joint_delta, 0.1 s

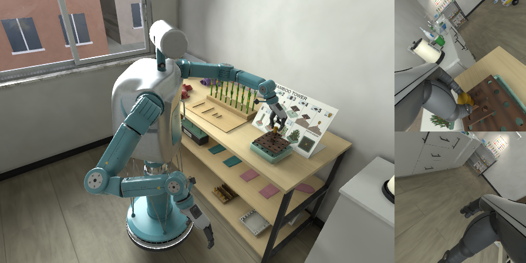R joints -30 42 35 129 29 -74 41, 324 -502 58, -1 -1 -100, 82 -58 0, 96, tips 15 -12 123, 21 106 124, 4 106 125. L joints 89 26 -82 69 76 -54 8, 651 106 160, 0 0 -100, -81 58 0, 10, tips 15 -30 124, 15 -65 125, 7 -44 64. Torso joints 296. Base. Camera 372 -1024 879, -10 81 -57, 99 14 2

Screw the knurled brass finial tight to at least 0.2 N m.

R500500500499501500500500t500500500i500500500 L483456564362666447134490t501487496i502515495m500499499 B500500500
